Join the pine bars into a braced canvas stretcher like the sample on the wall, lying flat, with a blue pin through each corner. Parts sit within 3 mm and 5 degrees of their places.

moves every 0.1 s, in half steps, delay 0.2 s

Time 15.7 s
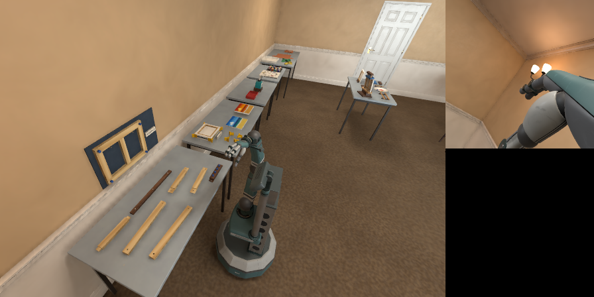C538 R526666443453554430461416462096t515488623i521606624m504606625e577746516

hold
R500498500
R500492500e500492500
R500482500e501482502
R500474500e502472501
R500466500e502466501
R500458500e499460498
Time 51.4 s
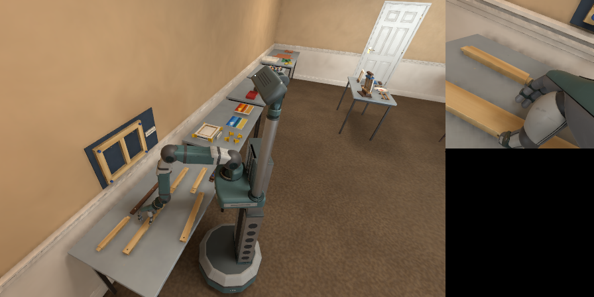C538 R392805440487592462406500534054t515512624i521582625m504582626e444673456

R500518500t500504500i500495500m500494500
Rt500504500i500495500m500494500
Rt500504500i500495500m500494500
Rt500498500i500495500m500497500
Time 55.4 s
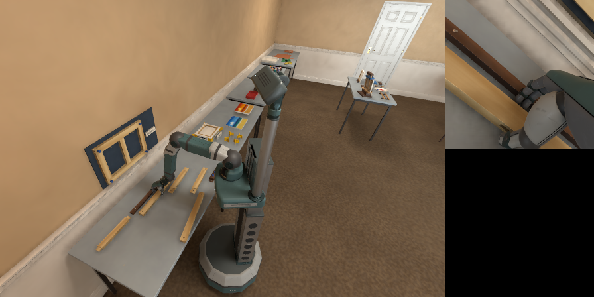C538 R394811506498600495407500537056t515511624i522582625m504582626e447674494

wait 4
R502498499503500510500
R502496499505500519500
R502496499509500526500
R502496501510500528500
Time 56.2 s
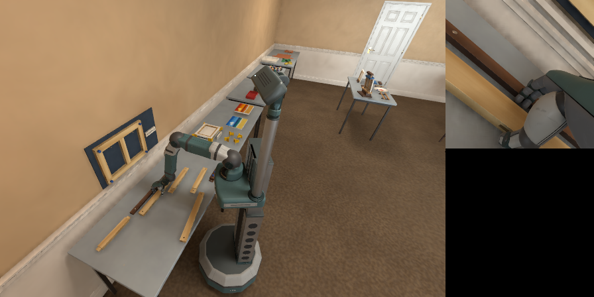C538 R394811506491600497407493537055t515512624i522582625m504582626e447675494

R499496502509500526500
R491496505508500523500
R475498509504500513500
R464500514502500506500
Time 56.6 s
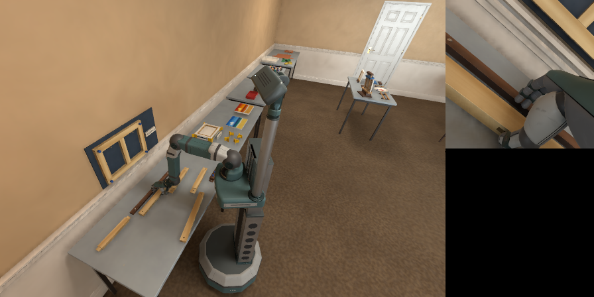C538 R392809507473596504411473536055t515511624i522582625m504582626e446679494

R466500513
R476498511
R487498506
hold
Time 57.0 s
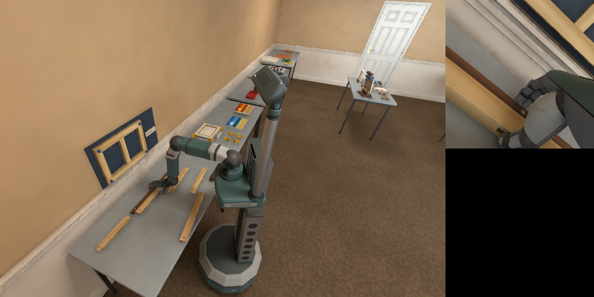C538 R386809509471595505411471536056t515511624i522582625m504582626e446681494

Rt500504501
hold
R500498500t500505500
R506484498t500506500
R510466491t500501500i499499500m500499500
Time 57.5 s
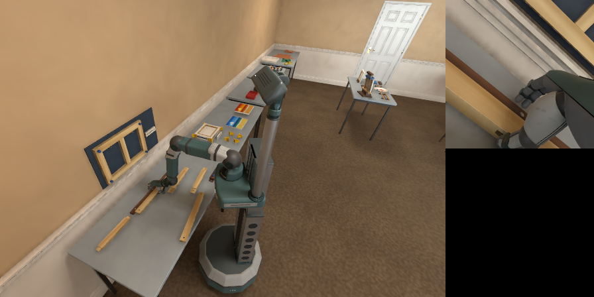C538 R386809510471595505411471536058t515509625i522582625m504582626e446681494

R498448469494498500500t500503500i499496500m500498500
R476444442488496501500t500505500i500495500m500497500
R456460417484494500500t500501500i500501500m500500499
R447482398479494500500
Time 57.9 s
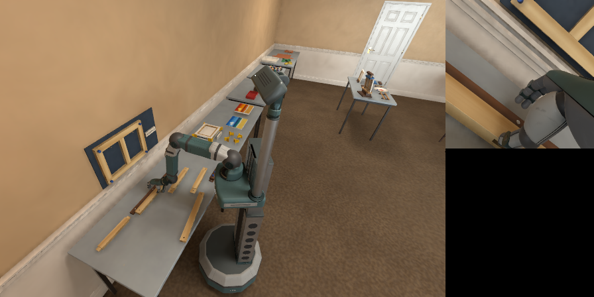C538 R384800503470595500411472536051t515513625i521578625m504580626e446672491

R443496389477494498500t500499500m500501500
R442500387477496498500i500501500
R442500387479496498500i500499500
R442500385479496498500
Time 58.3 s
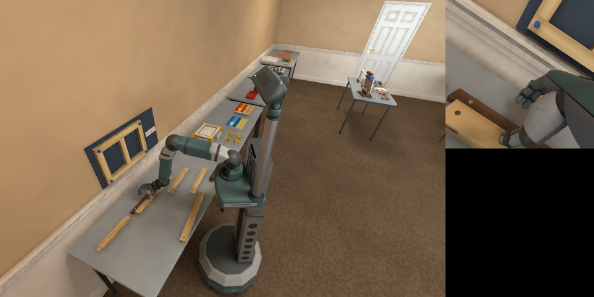C538 R373798481471595485409478536053t515513625i521581625m504581625e444672478

R440500388478498496500t500505499i500497500m500499500
R442500387478498496500t500500499i500499500m500499500
R442498387480498495500t500504500i500497500m500498500
R442500387480500495500t500499500i501500500
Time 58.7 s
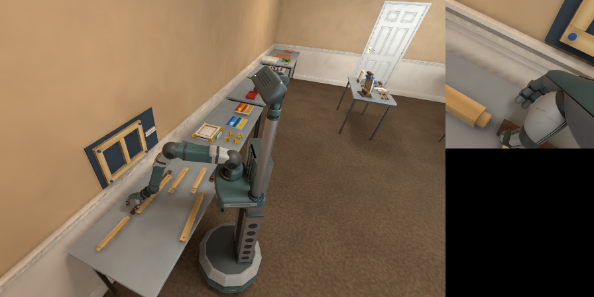C538 R360798457475592470408487538049t515516624i521579625m504580625e442676466

R440504388480502495500i500501500
R444510393481502493500i500501500
R458520416486502495500
R473528445491502498500
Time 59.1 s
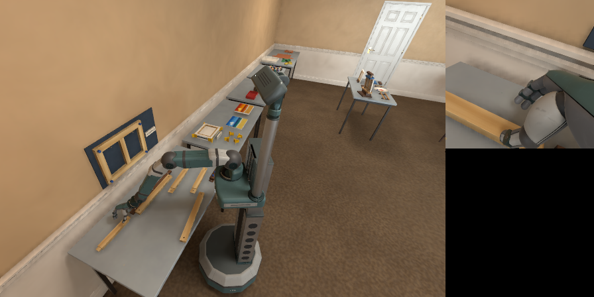C538 R348799433479588457408497539049t515515624i521579625m504579625e443687455

R487522475496502499500
hold
R500500500
hold
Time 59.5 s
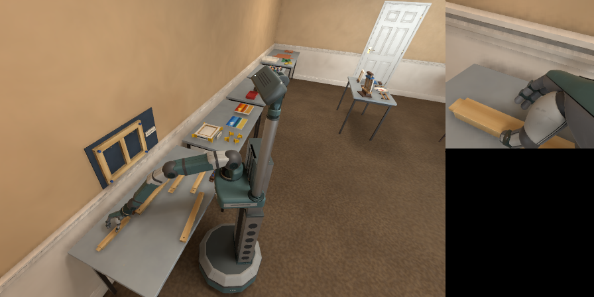C538 R345802425480586453408500540049t515515624i521579625m504579625e444696452

R500504500500500500500
R500520500
R499536498t500505500i500495500m500495500
R499540498
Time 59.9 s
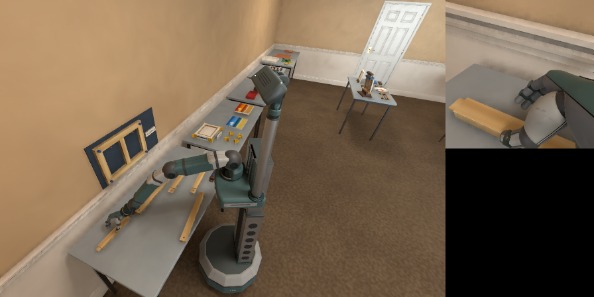C538 R344804425480586453408500540049t515515624i521579625m504579625e444698452

R500532500t500505500i500495500m500495500
R501518502t500504500i500495500m500495500
Rt500503500i500495500m500495500
Rt500504500i500495500m500495500
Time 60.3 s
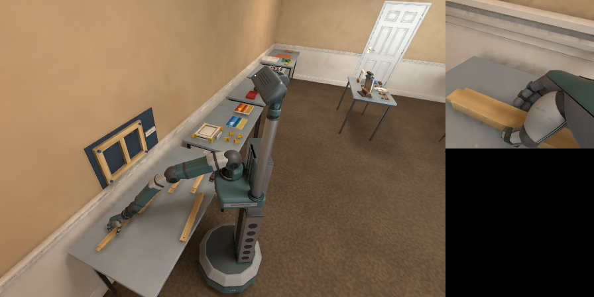C538 R345811425480586453408500540037t515520624i521572625m504573625e445706452

Rt500501500i500495500m500495500
Rt500505499i500496499m500498499
Rt501518496i499490497m500495498
Rt503530491i499483495m500492497
Rt503532489i499481493m500491496
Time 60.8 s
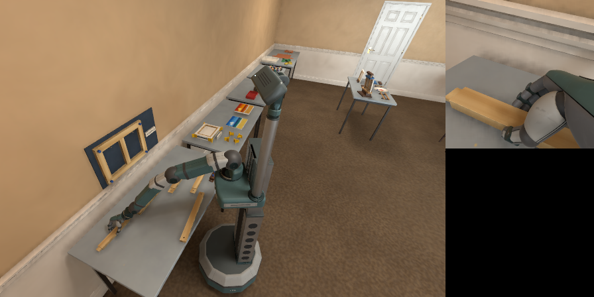C538 R345811425480586453408500540032t515522624i521568625m504569625e445706453

R500494500t503532489i500479493m500489496
R500470500
R500442500
R508418508502498501500
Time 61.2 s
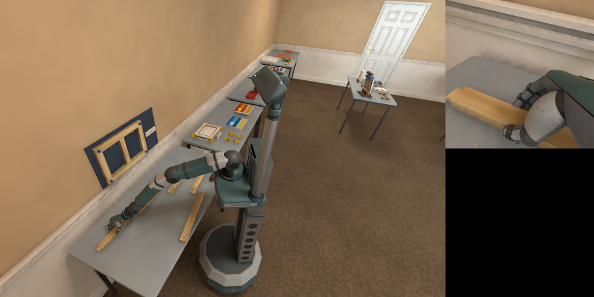C538 R345809425480586453408500540030t515523624i522568625m504569625e445703452

R522408519508496498500
R542418540513492496500
R564438559520488497500
R580466571524486496500
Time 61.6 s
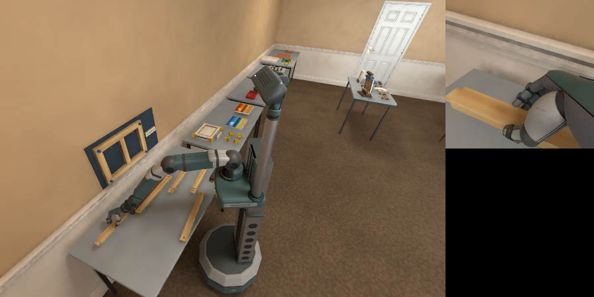C538 R349791429481588457407498537030t515523624i522568625m504569625e443680454

R586486578525486493500
R589498581526484491500
R589500583526484491500
R589500583525486491500
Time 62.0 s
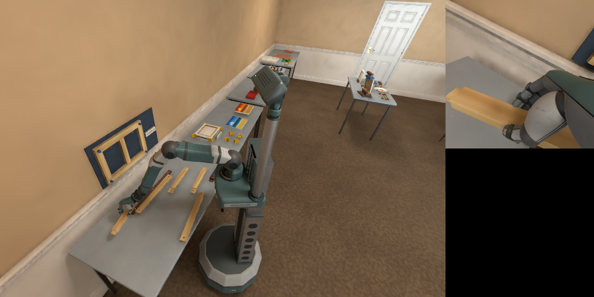C538 R364787444487594470404496529030t515523624i522568625m504569625e445666459

R589502583525486491500
R584508579522486490500
R573516571520490490500
R551532550512492492500
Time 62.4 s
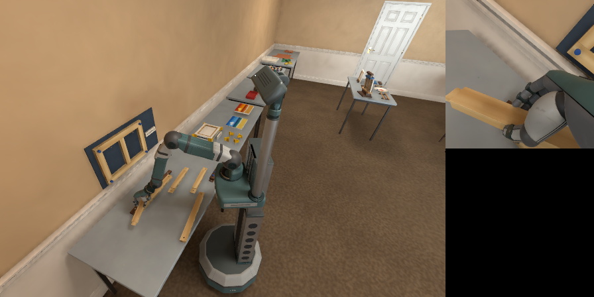C538 R385787464496599488401498517030t515523624i522568625m504569625e448654468

R529548529507496496500
R514558513
R505560505
R501558502
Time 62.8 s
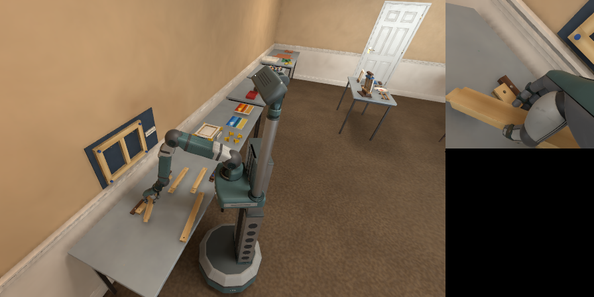C538 R393796471499600494401500514030t515523624i522568625m504569625e446659472

R501556502
R501548502
R501538502t503524493i498484495m501491497
R499520502t501508498i499494499m500497499
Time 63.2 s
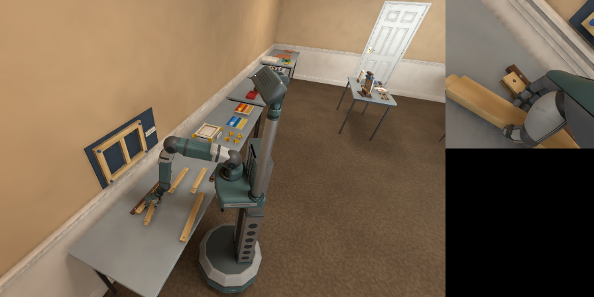C538 R393808471499600494401500514030t515523624i522568625m504569625e443670473

Rt500499500i500501500m500501500
Rt500497500i501503500m500504500
Rt500496500i501505500m500506500
R501500502t500492500i500511500m500509500
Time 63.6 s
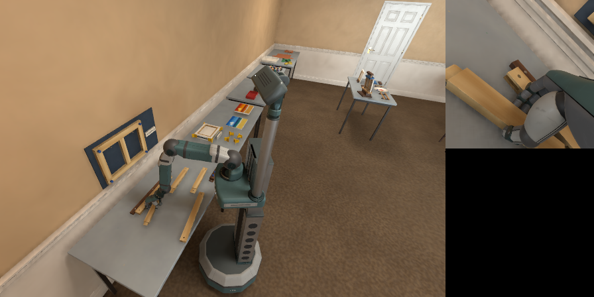C538 R393811471499600494401500514034t515520624i522570625m504570625e443673473

Rt500494500i499508500
Rt500497500m500503500
hold
Rt500501500
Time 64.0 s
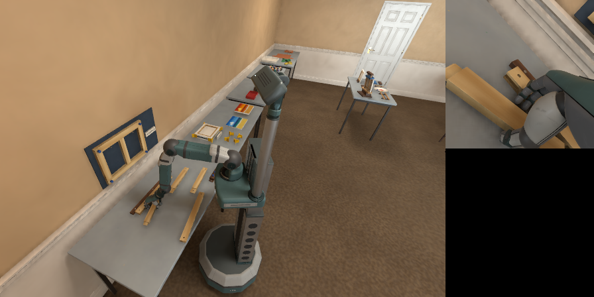C538 R393811471499600494401500514049t515515624i522579625m504579625e443673473

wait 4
R499500480499496496500t500498500i500501500m500502500
R497498457499492490500t500496500i500504500m500504500
R493496438498490486500
R495496429498490484500t500495500i500505500m500505500
R501496429499488482500
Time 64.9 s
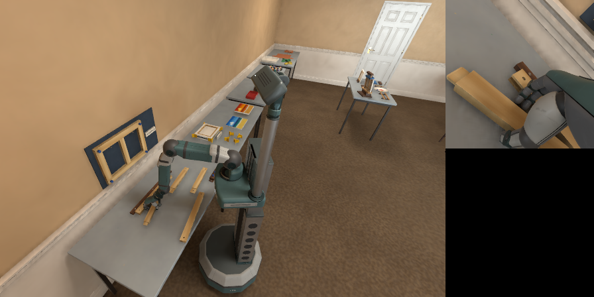C538 R393810465504600494401505510054t515513624i522581625m504581625e443672468

R516496438501488481500t500495500i500504500m500504500
R540494458503486481500
R561494481507484479500t500495500i499504500m501504500
R569492495509482479500
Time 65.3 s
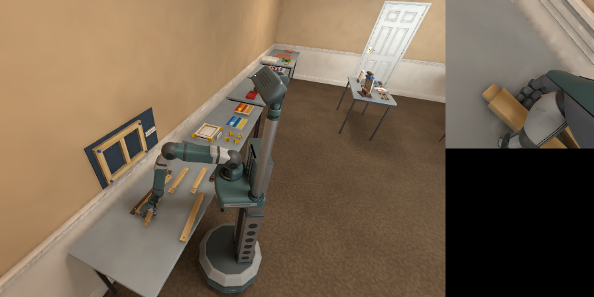C538 R395810452518598494402518501063t515508624i522586625m504586625e444669460

R571494501507484481500t500495500i500505500m500505500
R572494507506488486500
R576496512504492491500t500496500i500505500m500505500
R576496521503498495500i500503500
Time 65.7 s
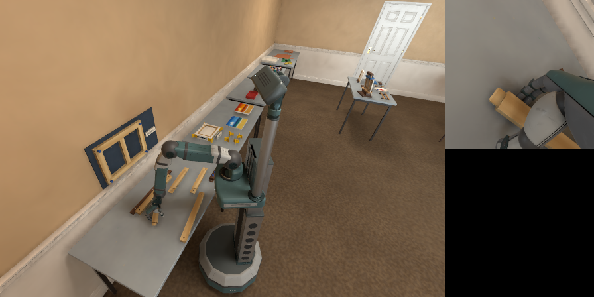C538 R408808452530595502405530492072t515503624i521590625m504590625e445665459

R575498525501502498500t500495500i500504500m500504500
R571498530500504500500m500503500
R568498535500506500500t500495500i500504500m500504500
R564498538499508498500i500503500
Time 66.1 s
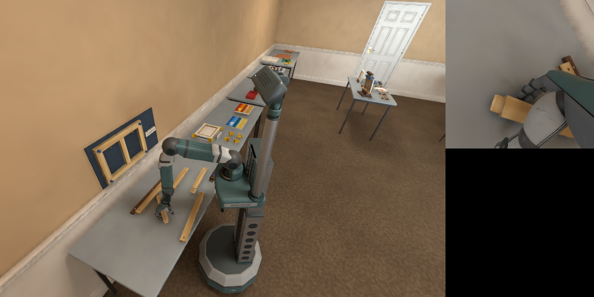C538 R426807456534594504406534490084t515497624i521596625m504596625e446660462

R560498544499512498500t501496500i500504500m500504500
R554498547500514500500i500503500m500503500
R551500548500514500500t500497499i500503499m500504500
R542500547499514498500
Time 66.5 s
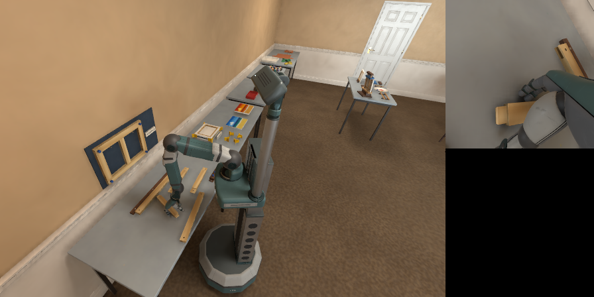C538 R439807464534594502406534497094t515492624i521602625m504601625e446660469

R532498541499514498500
R507498527499516502500t500499500
R483500513496520507500t500499500i500505499m500501500
R464502506492526510500
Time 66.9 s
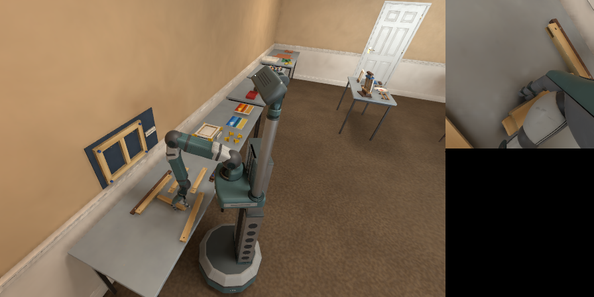C538 R447807473534594498406534507096t515490623i521600626m504604625e447660477

R457502503491528513500
R454504504492528517500
R448504508491526521500t500499500i500501500m500501500
R444508513495520526500
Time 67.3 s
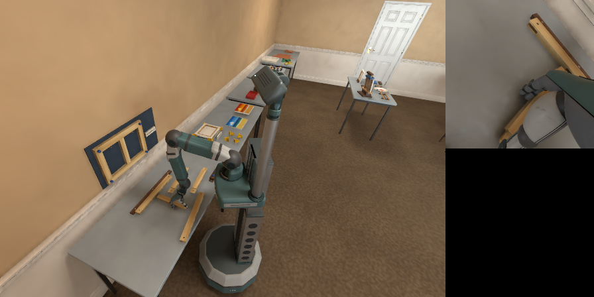C538 R439807473525596488407527523096t515489623i521604625m504605625e446662478

R441512520500512531500i500501500m500501500
R444516524505504532500
R453516525510498528500
R476510532513492517500
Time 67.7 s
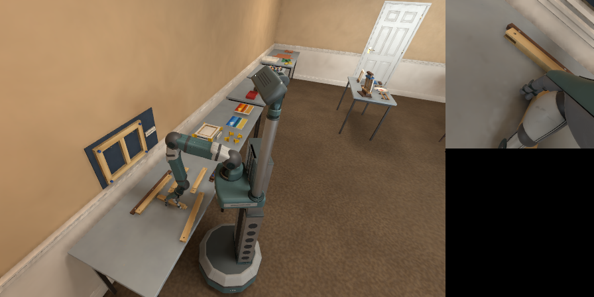C538 R426809476504599484407509535096t515488623i521605624m504606625e445668480

R497504536514490506500
R507500531512494499500
R508500523508496498500
R505500511
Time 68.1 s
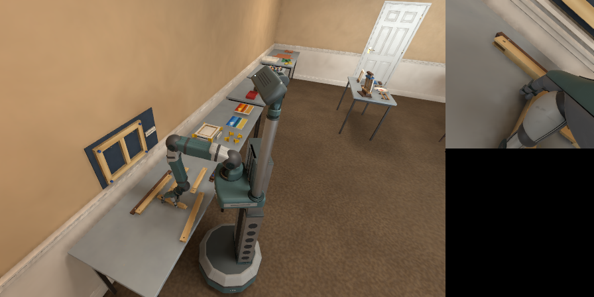C538 R422811483494600492405497530096t515488623i521605625m504606625e445672484

hold
hold
R502500506
R502500508
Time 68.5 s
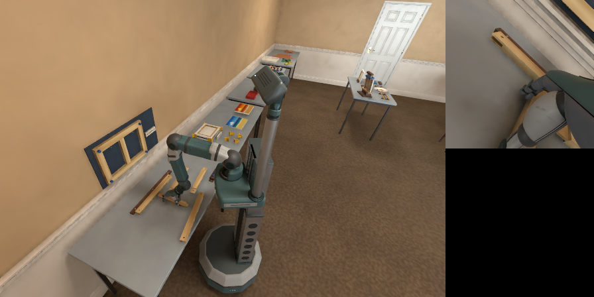C538 R423811485495600495404497529096t515488623i521605625m504606625e445672485

R502500506
R501500504500500500500
hold
hold
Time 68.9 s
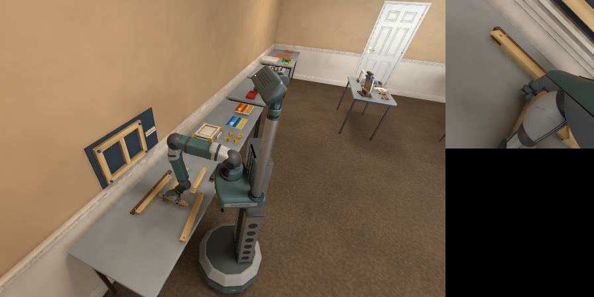C538 R423811486495600495404497529096t515488623i521605625m504606625e445672486

R521498486499500504500
R544498473498500509500
R563496472497504518500
R572494476496508524500
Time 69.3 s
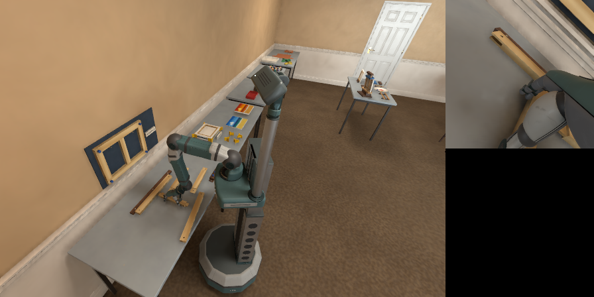C538 R427811484492600495405494529096t515488623i521605625m504606625e444673485

R573494486497510526500
R568494498500510521500
R550496515503508512500
R528500527509504502500
